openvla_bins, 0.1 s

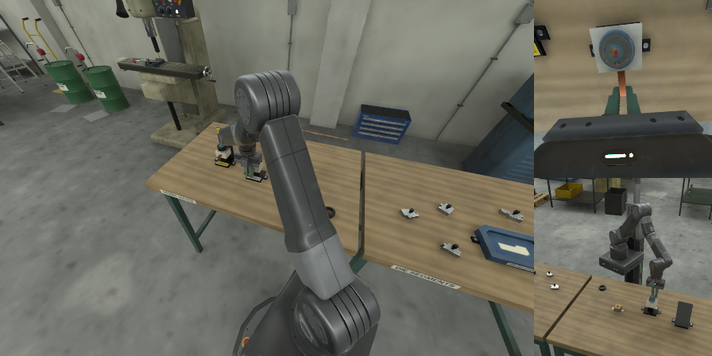R -80 -18 883, 0 71 70, 94 25 -25, 11. Base. Camera 1531, 0 -71 -70

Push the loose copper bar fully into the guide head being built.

128 127 129 128 128 128 1 128 128 128
